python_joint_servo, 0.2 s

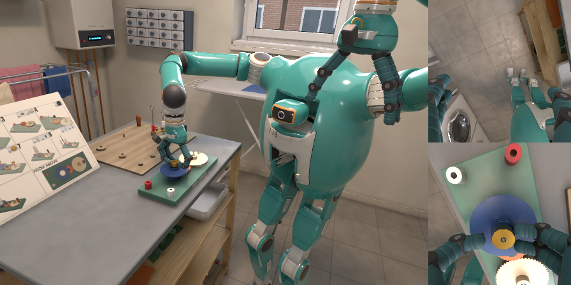R joints 86 62 -78 104 91 -80 140, 456 -193 76, 0 2 -100, 17 -98 -2, 33, tips 0 -26 130, 12 25 131, -12 25 131. L joints 116 79 -66 96 119 -115 141, 395 279 405, 0 0 -100, 0 -100 0, 126, tips 0 75 145, 12 -74 147, -12 -74 147. Torso joints 480. Base. Camera 899 482 540, -61 -67 -42, -76 65 5
right.servo_j([1.496, 1.077, -1.358, 1.811, 1.589, -1.388, 2.445])
right.gripper.move(0.033)
right.move_thumb(0.000, -0.026, 0.130)
right.move_index(0.012, 0.025, 0.131)
right.move_middle(-0.012, 0.025, 0.131)
left.servo_j([2.024, 1.376, -1.151, 1.669, 2.068, -2.008, 2.456])
left.gripper.move(0.126)
left.move_thumb(0.000, 0.075, 0.145)
left.move_index(0.012, -0.074, 0.147)
left.move_middle(-0.012, -0.074, 0.147)
torso.move(0.480)
base.move(0.000, 0.000, 0.000)

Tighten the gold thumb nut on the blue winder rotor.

right.servo_j([1.507, 1.081, -1.372, 1.816, 1.592, -1.380, 1.974])
right.move_thumb(0.000, -0.025, 0.130)
right.move_index(0.012, 0.025, 0.130)
